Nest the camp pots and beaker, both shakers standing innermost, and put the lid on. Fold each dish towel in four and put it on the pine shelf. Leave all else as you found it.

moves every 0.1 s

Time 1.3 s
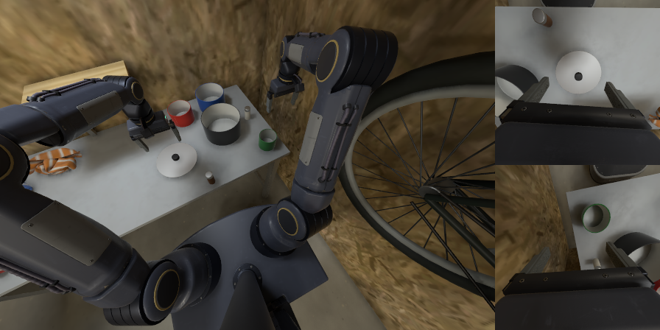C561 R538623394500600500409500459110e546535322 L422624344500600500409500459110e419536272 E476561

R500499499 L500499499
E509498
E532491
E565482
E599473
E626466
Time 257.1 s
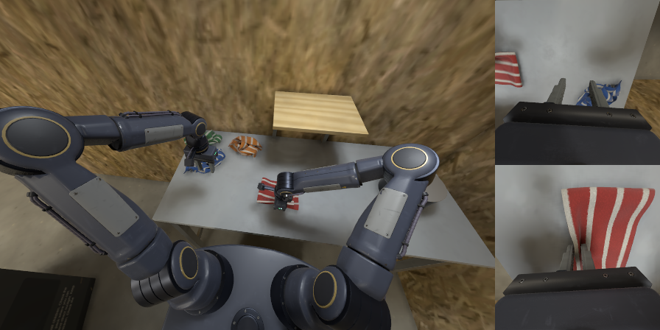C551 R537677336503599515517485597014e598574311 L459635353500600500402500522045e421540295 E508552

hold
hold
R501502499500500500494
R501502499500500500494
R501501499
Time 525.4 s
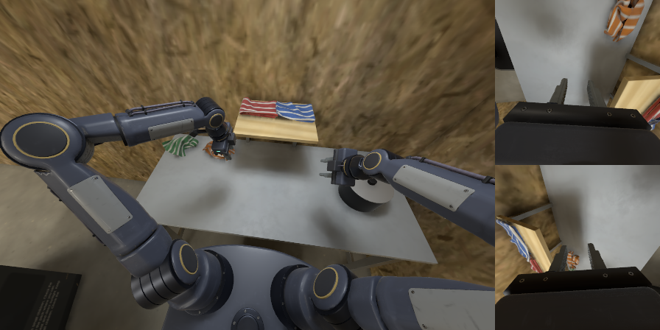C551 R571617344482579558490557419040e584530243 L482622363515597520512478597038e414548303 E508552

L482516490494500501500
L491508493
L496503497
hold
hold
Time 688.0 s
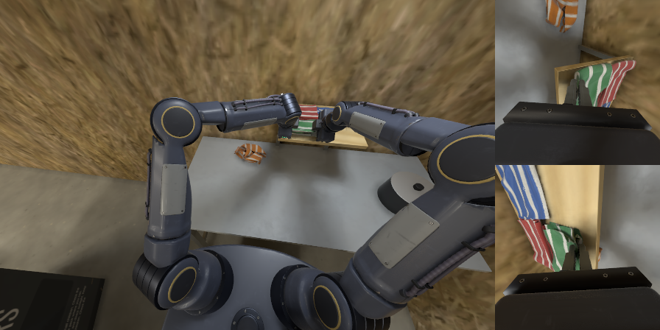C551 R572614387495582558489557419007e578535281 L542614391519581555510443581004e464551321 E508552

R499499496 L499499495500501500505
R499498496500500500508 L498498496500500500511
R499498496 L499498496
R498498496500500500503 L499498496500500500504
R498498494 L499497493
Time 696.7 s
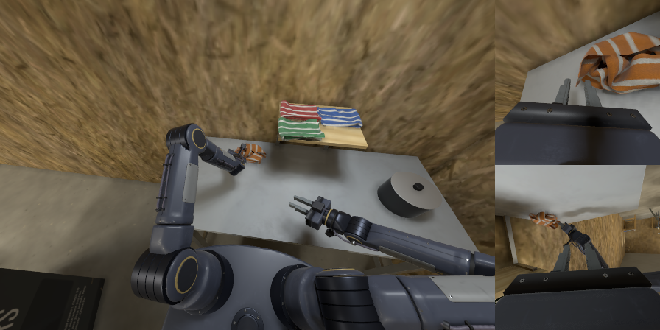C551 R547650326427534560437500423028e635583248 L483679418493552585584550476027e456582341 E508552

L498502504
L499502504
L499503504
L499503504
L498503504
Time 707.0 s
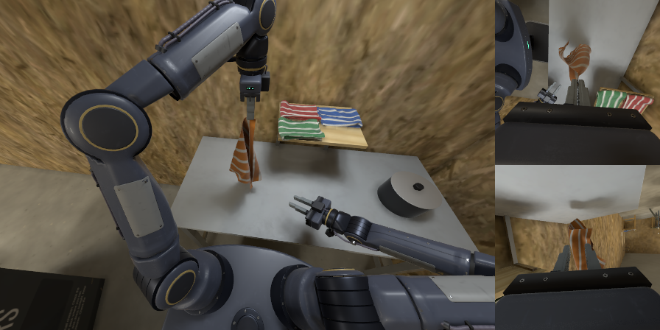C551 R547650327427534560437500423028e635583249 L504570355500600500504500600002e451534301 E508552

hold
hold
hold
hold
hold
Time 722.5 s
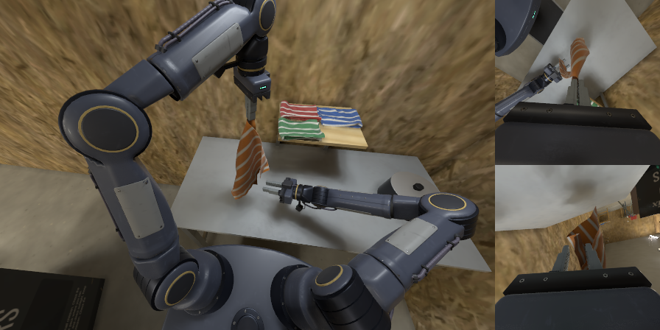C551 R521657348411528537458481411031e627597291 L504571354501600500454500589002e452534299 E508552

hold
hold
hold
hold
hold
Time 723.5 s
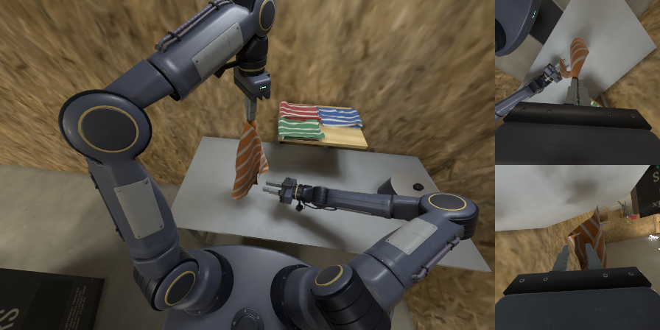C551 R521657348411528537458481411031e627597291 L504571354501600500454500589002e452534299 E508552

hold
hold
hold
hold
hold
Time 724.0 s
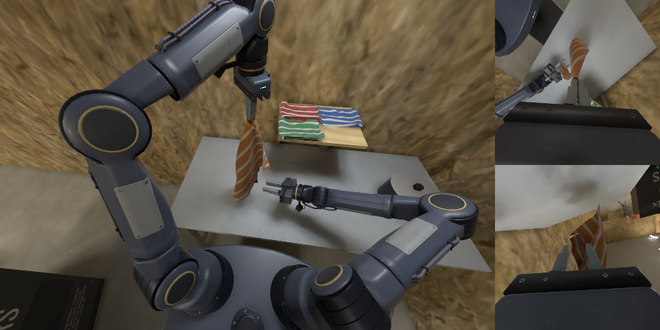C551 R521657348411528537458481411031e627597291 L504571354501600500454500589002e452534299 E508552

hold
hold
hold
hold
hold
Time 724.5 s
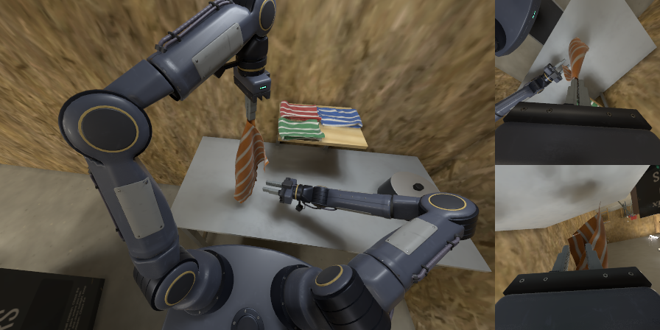C551 R521657348411528537458481411031e627597291 L504571354501600500454500589002e452534299 E508552

hold
hold
hold
hold
hold
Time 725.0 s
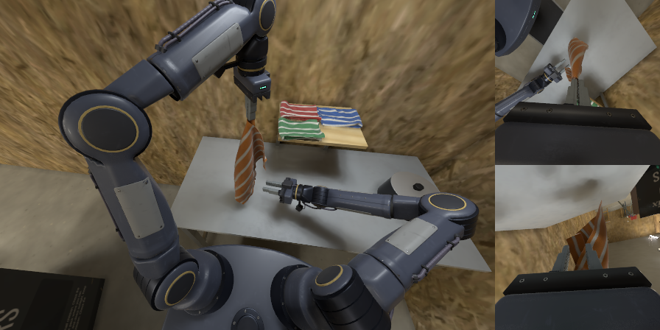C551 R521657348411528537458481411031e627597291 L504571354501600500454500589002e452534299 E508552

hold
hold
hold
hold
hold
hold
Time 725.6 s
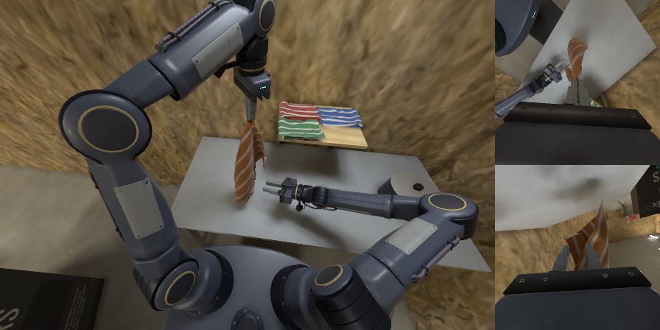C551 R521657348411528537458481411031e627597291 L504571354501600500454500589002e452534299 E508552

hold
hold
hold
hold
hold
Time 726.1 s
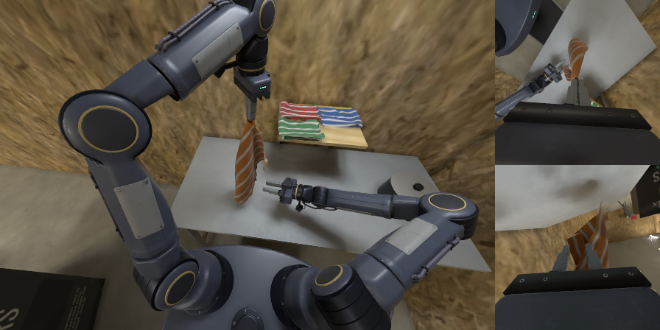C551 R521657348411528537458481411031e627597291 L504571354501600500454500589002e452534299 E508552

hold
hold
hold
hold
hold
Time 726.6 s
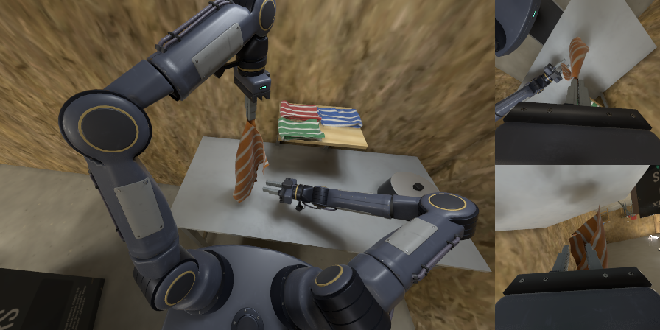C551 R521657348411528537458481411031e627597291 L504571354501600500454500589002e452534299 E508552

hold
hold
hold
hold
hold
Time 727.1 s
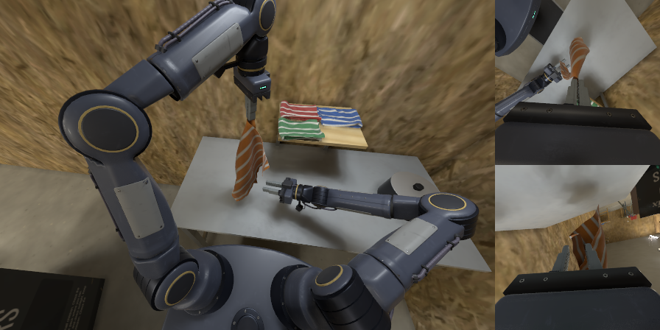C551 R521657348411528537458481411031e627597291 L504571354501600500454500589002e452534299 E508552

hold
hold
hold
hold
hold
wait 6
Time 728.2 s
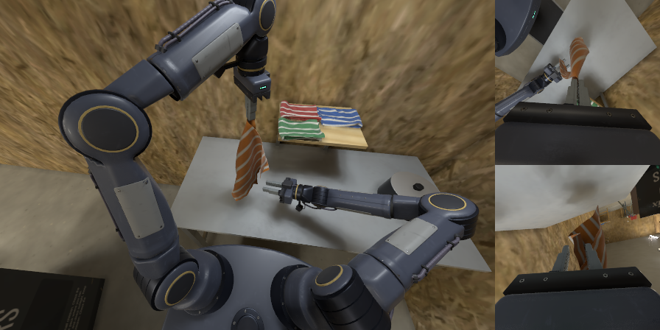C551 R521657348411528537458481411031e627597291 L504571354501600500454500589002e452534299 E508552

hold
hold
hold
hold
hold
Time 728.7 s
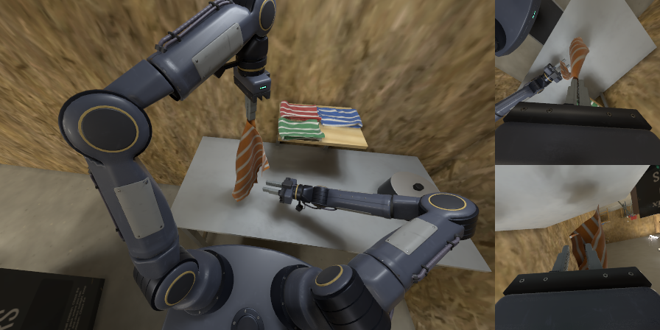C551 R521657348411528537458481411031e627597291 L504571354501600500454500589002e452534299 E508552

hold
hold
hold
hold
hold
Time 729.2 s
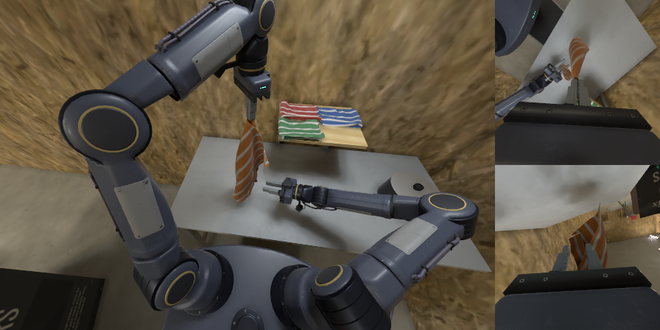C551 R521657348411528537458481411031e627597291 L504571354501600500454500589002e452534299 E508552

hold
hold
hold
hold
hold
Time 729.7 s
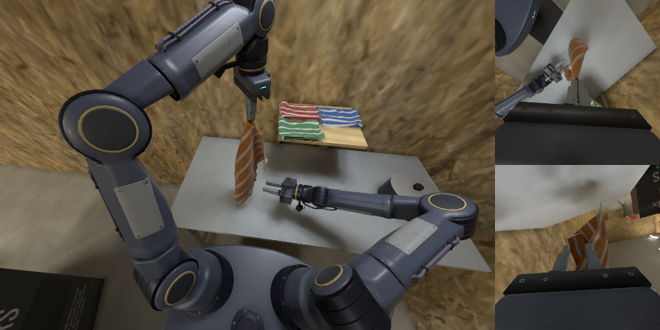C551 R521657348411528537458481411031e627597291 L504571354501600500454500589002e452534299 E508552

hold
hold
hold
hold
hold
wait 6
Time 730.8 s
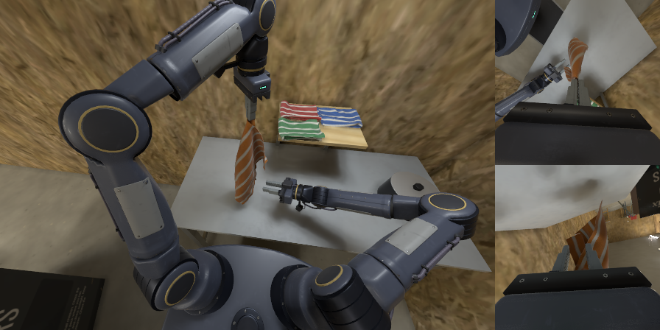C551 R521657348411528537458481411031e627597291 L504571354501600500454500589002e452534299 E508552

hold
hold
hold
hold
hold
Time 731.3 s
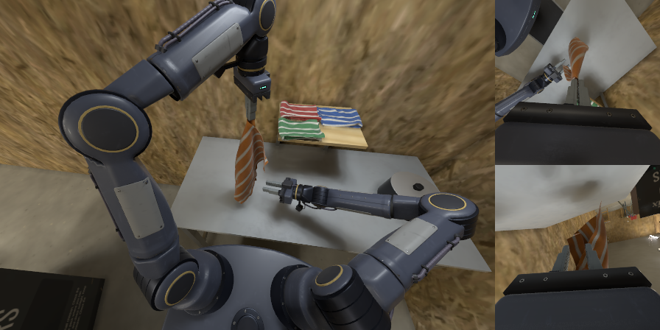C551 R521657348411528537458481411031e627597291 L504571354501600500454500589002e452534299 E508552

hold
hold
hold
hold
hold
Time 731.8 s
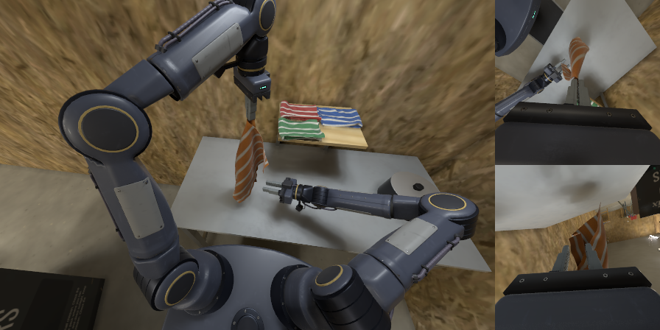C551 R521657348411528537458481411031e627597291 L504571354501600500454500589002e452534299 E508552

hold
hold
hold
hold
hold
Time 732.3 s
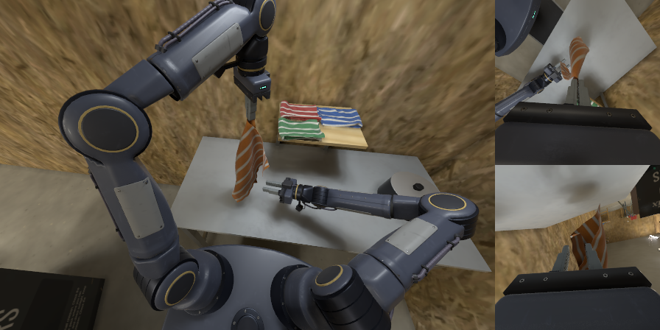C551 R521657348411528537458481411031e627597291 L504571354501600500454500589002e452534299 E508552

hold
hold
hold
hold
hold
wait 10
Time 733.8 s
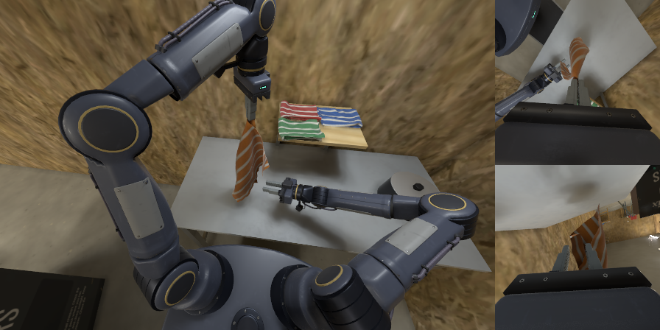C551 R521657348411528537458481411031e627597291 L504571354501600500454500589002e452534299 E508552

hold
hold
hold
hold
hold
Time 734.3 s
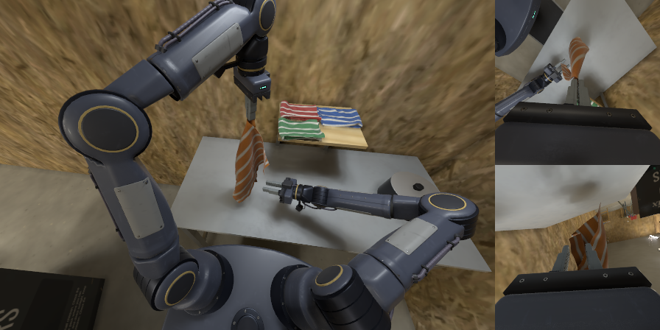C551 R521657348411528537458481411031e627597291 L504571354501600500454500589002e452534299 E508552

hold
hold
hold
hold
hold
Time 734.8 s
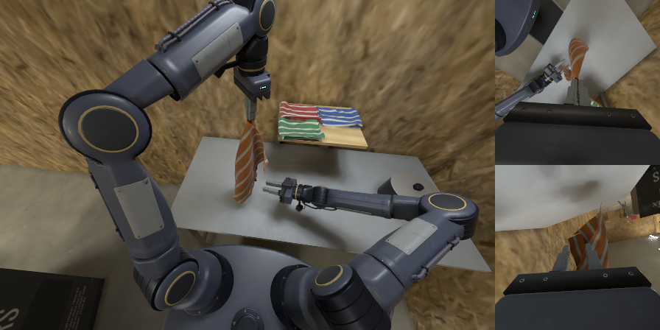C551 R521657348411528537458481411031e627597291 L504571354501600500454500589002e452534299 E508552

hold
hold
hold
hold
hold
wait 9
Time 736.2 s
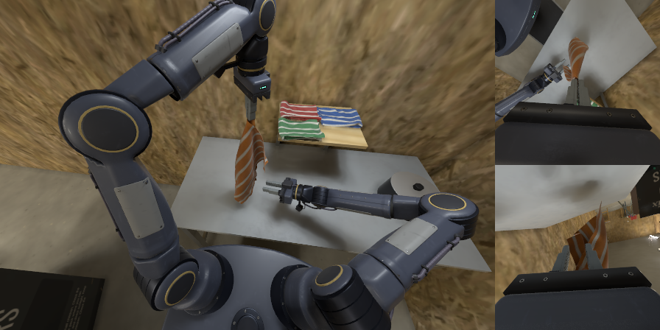C551 R521657348411528537458481411031e627597291 L504571354501600500454500589002e452534299 E508552

hold
hold
hold
hold
hold
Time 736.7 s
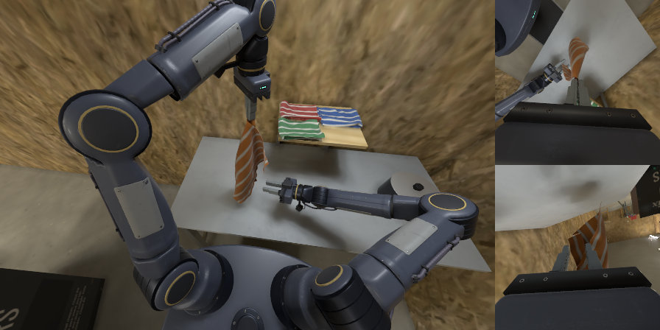C551 R521657348411528537458481411031e627597291 L504571354501600500454500589002e452534299 E508552

hold
hold
hold
hold
hold
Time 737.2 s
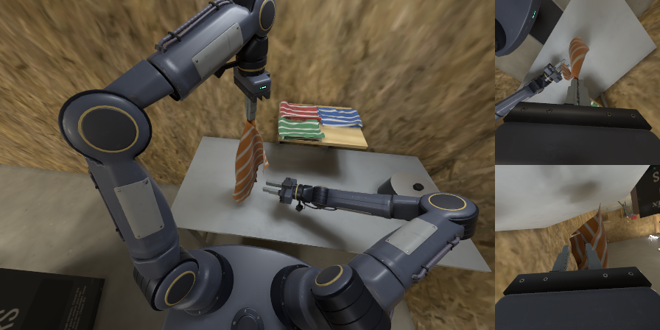C551 R521657348411528537458481411031e627597291 L504571354501600500454500589002e452534299 E508552

hold
hold
hold
hold
hold
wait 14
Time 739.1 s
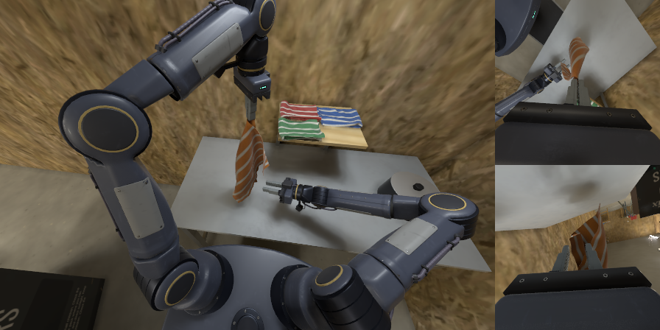C551 R521657348411528537458481411031e627597291 L504571354501600500454500589002e452534299 E508552

hold
hold
hold
hold
hold
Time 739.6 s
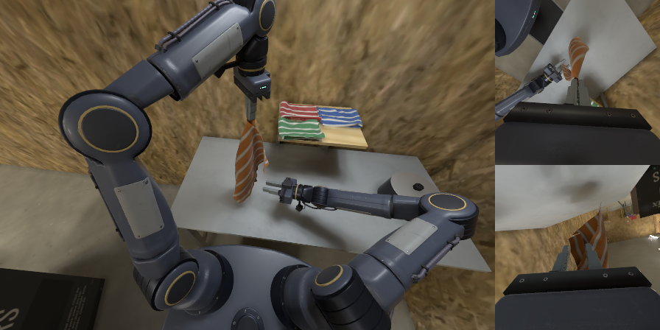C551 R521657348411528537458481411031e627597291 L504571354501600500454500589002e452534299 E508552

hold
hold
hold
hold
hold
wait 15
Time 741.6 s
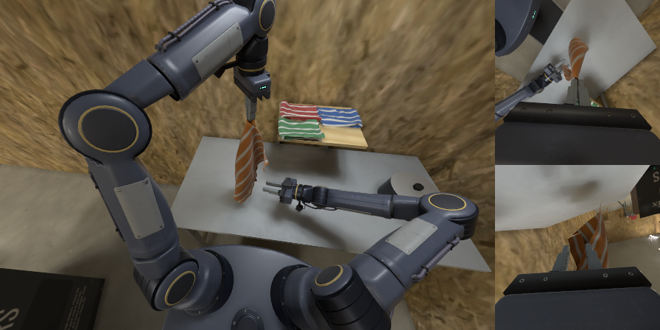C551 R521657348411528537458481411031e627597291 L504571354501600500454500589002e452534299 E508552

hold
hold
hold
hold
hold
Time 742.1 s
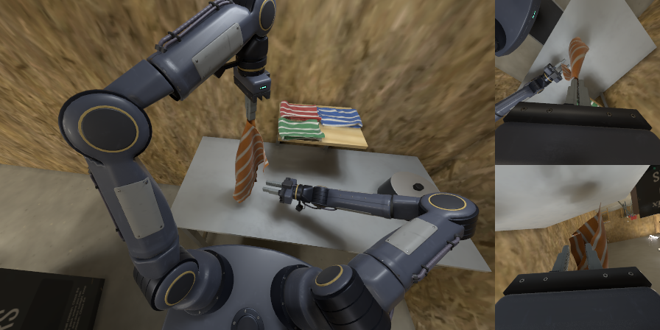C551 R521657348411528537458481411031e627597291 L504571354501600500454500589002e452534299 E508552

hold
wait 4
R499499500500498501500
R499500502501496501500
R498500506501492501500
R497501508502488502500
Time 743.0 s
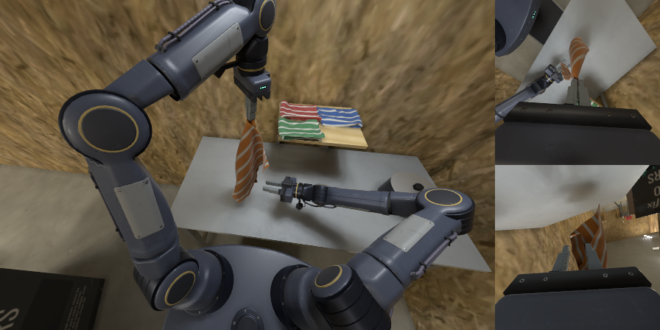C551 R521658349409526532463482409031e624594294 L504571355501600500454500589002e452534299 E508552

R496500510502485502500 L498499499
R497501511502483502500
R497501511502483502500
R497501510502484502500
R495501508502487502500
